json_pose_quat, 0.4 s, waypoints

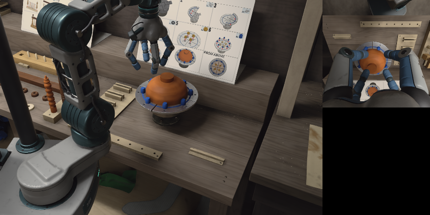R 315 345 273, 1 1 -100, -38 92 0, 64, tips 0 -41 157, 41 0 157, 0 41 158, -42 0 158. Base. Camera 424 -576 786, -6 80 -60, 100 8 0
{"arm": {"position": [0.315, 0.345, 0.273], "rotation": [0.003, -0.196, 0.981, 0.002], "gripper": 0.064, "thumb": [0.000, -0.041, 0.157], "index": [0.041, 0.000, 0.157], "middle": [0.000, 0.041, 0.158], "ring": [-0.042, 0.000, 0.158]}, "base": [0.000, 0.000, 0.000]}

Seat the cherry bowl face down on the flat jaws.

{"arm": {"position": [0.292, 0.313, 0.293], "rotation": [0.000, -0.196, 0.981, 0.000], "index": [0.042, 0.000, 0.157]}}
